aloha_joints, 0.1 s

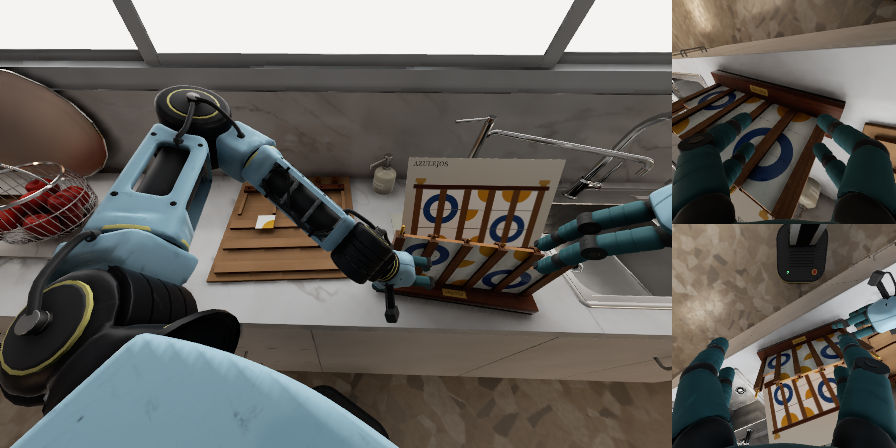R joints -37 135 68 110 -50 94 150, 380 -159 1306, 0 0 -100, 0 100 0, 112, tips 19 -66 131, 19 66 131, -19 66 131, -19 -66 131. L joints 105 40 -118 137 46 -57 49, 404 34 1079, 49 -33 -81, -29 81 -51, 67, tips 18 42 131, 19 -42 131, -19 -41 131, -19 41 131. Torso joints 834. Base. Head 32 49. Camera 120 41 1531, 56 35 -75, 52 -85 0
[1.833, 0.694, -2.055, 2.393, 0.809, -0.989, 0.851, 0.60, 0.018, 0.042, 0.131, 0.019, -0.042, 0.131, -0.019, -0.041, 0.131, -0.019, 0.041, 0.131, -0.649, 2.363, 1.190, 1.927, -0.880, 1.648, 2.620, 1.00, 0.019, -0.066, 0.131, 0.019, 0.066, 0.131, -0.019, 0.066, 0.131, -0.019, -0.066, 0.131, 0.834, 0.000, 0.000, 0.000, 0.550, 0.849]

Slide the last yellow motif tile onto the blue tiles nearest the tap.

[2.006, 0.906, -2.189, 2.310, 1.428, -0.907, 0.065, 0.60, 0.018, 0.042, 0.131, 0.019, -0.042, 0.131, -0.019, -0.041, 0.131, -0.019, 0.041, 0.131, -0.649, 2.365, 1.190, 1.925, -0.880, 1.649, 2.619, 1.00, 0.019, -0.066, 0.131, 0.019, 0.066, 0.131, -0.019, 0.066, 0.131, -0.019, -0.066, 0.131, 0.834, 0.000, 0.000, 0.000, 0.550, 0.849]
